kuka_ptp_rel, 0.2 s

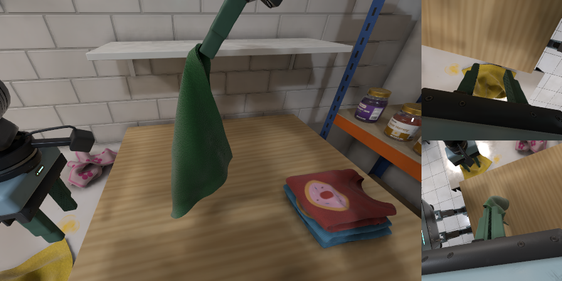R joints 153 27 -79 78 -51 90 -21, 494 -54 1224, 2 53 -85, 100 -8 -3, 2. L joints 146 50 -97 119 108 -89 -18, 437 205 981, 2 -4 -100, -100 -6 -2, 45. Torso joints 341. Base. Head -9 34. Camera 223 -13 1260, 82 -12 -57, -15 -99 0

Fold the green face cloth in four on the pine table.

R: PTP_REL {A1 2.52, A2 -0.36, A3 -3.10, A4 -0.14, A5 0.66, A6 -0.98, A7 4.50}
R: GRIP(0.0)
L: PTP_REL {A1 -0.14, A2 0.69, A3 0.65, A4 0.26, A5 0.32, A6 1.19, A7 0.18}
SET_torso({t1 -1.5})
